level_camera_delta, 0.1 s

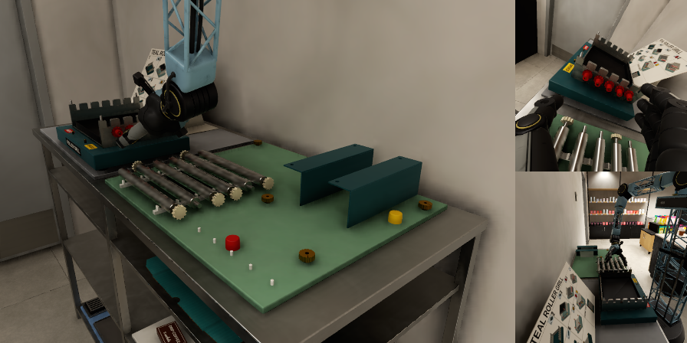R -278 243 984, -53 38 76, 64 -40 65, 132, tips 0 -80 177, 30 77 179, 0 76 178, -30 77 178. Base. Camera 384, 0 36 93, 100 0 0

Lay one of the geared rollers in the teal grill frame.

R522492499486498500485t500506499i500489499m500489499r500490499
